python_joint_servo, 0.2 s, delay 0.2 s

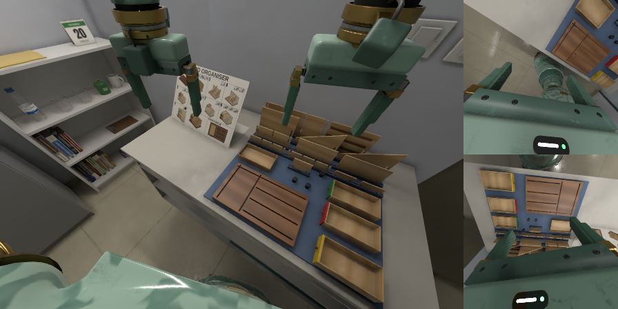R joints 132 26 -95 102 -96 114 -142, 405 -79 370, -1 0 -100, 0 100 0, 110. L joints 143 48 -110 112 160 -114 97, 403 219 360, 0 0 -100, 0 -100 0, 110. Torso joints 324. Base. Head 14 48. Camera 148 20 538, 64 16 -75, 25 -97 0
right.servo_j([2.298, 0.450, -1.660, 1.785, -1.668, 1.998, -2.475])
right.gripper.move(0.110)
left.servo_j([2.489, 0.834, -1.926, 1.957, 2.790, -1.983, 1.696])
left.gripper.move(0.110)
torso.move(0.324)
base.move(0.000, 0.000, 0.000)
head.move(0.249, 0.846)

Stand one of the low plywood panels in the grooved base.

right.servo_j([2.299, 0.451, -1.658, 1.789, -1.667, 1.998, -2.472])
left.servo_j([2.492, 0.835, -1.925, 1.961, 2.791, -1.983, 1.698])
base.move(0.038, 0.051, 0.230)
